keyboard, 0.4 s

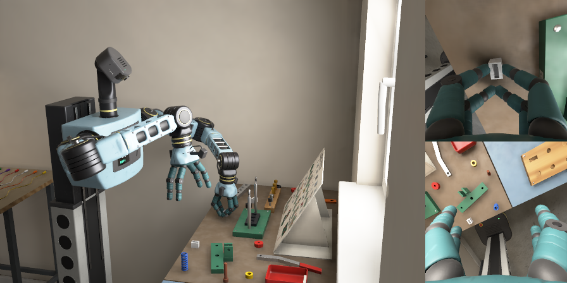R -79 519 1365, 13 98 -11, -65 0 -76, 112, tips 19 -66 131, 19 66 131, -19 66 131, -19 -66 131. L 30 779 1783, -9 99 5, 87 11 -47, 12, tips 19 14 130, 19 -15 130, -19 -7 127, -19 5 127. Base. Camera 1581, 0 26 96, 100 2 0

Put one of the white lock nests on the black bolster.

L> d47 r37 s26 k1 q2 j1 x12
